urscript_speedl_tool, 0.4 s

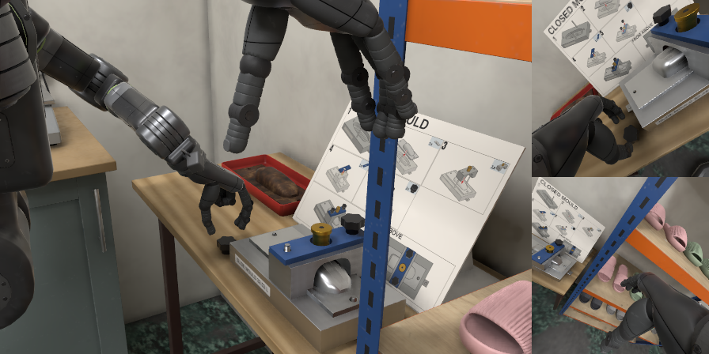R 32 117 399, 0 100 0, 92 0 40, 96, tips 15 -12 123, 21 106 124, 4 106 125, -13 107 122, -28 104 102. L -79 464 928, 0 100 0, -88 0 -47, 44, tips 15 -17 124, 24 -76 125, 6 -76 125, -10 -40 66, -21 -39 60. Base. Camera 524, 0 37 93, 100 1 0

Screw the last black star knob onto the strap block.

speedl(in_tool([-0.001, 0.000, 0.000, 0.00, 0.00, 0.00]), a=5) # right
rq_move(0) # right
set_thumb([0.000, 0.000, 0.000]) # right
set_index([0.000, 0.000, 0.000]) # right
set_middle([0.000, 0.000, 0.000]) # right
set_ring([0.000, 0.000, 0.000]) # right
set_little([0.000, 0.000, 0.000]) # right
speedl(in_tool([-0.002, 0.000, 0.037, 0.00, 0.00, 0.09]), a=5) # left
rq_move(141) # left
set_thumb([0.000, -0.004, 0.000]) # left
set_index([0.000, 0.002, 0.000]) # left
set_middle([0.000, 0.004, 0.000]) # left
set_ring([0.000, 0.000, 0.000]) # left
set_little([0.000, 0.000, 0.000]) # left
set_base([0.000, 0.000, 0.000])
